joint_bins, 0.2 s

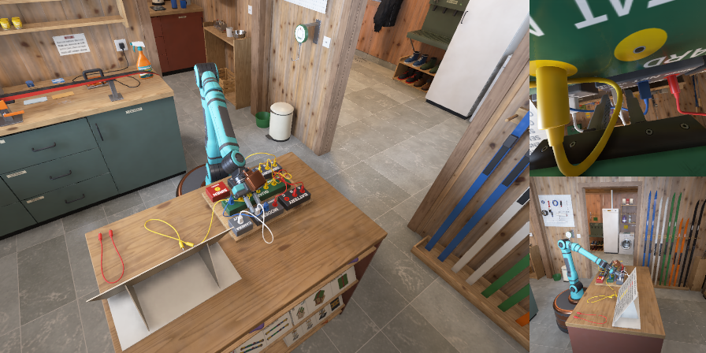R joints -6 -13 126 57 14 -64, 674 116 76, 81 30 -51, -35 94 0, 28. Base. Camera 1442 -65 979, -71 20 -67, 23 97 4

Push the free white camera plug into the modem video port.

129 124 127 114 132 142 64 128 128 128
